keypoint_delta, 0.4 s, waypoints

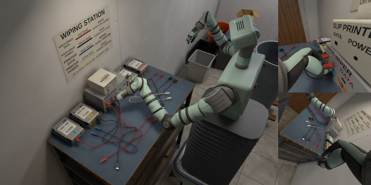R 364 900 1386, -10 98 15, -85 0 -53, 8, tips 13 25 105, 13 54 105, 5 36 62. L -161 1039 962, -59 71 37, 53 0 85, 3, tips 13 -29 104, 13 -51 105, 5 -38 53. Base. Camera 1132, 0 71 70, 100 0 0

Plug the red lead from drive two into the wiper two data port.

R499500499504500503496500498t500499500i500501500m500500499 L506508499485487501490487509t504481493i503519492m500500500 B500500500
